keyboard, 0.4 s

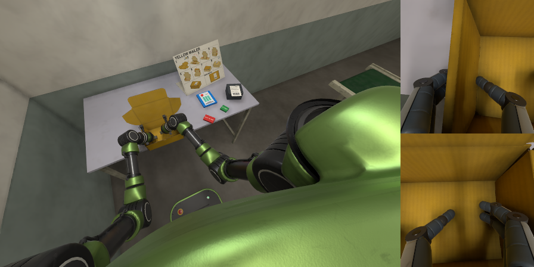R -215 799 491, -13 89 43, 90 -8 43, 44, tips 0 -31 145, 12 30 146, -12 30 146. L -352 801 407, -26 91 32, 91 13 39, 24, tips 0 23 143, 12 -19 145, -12 -18 145. Base. Camera 822, 0 87 50, 100 0 0

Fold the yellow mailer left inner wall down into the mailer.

L> x17 thumb 0 -3 -1 index 0 2 0 middle 0 3 -1
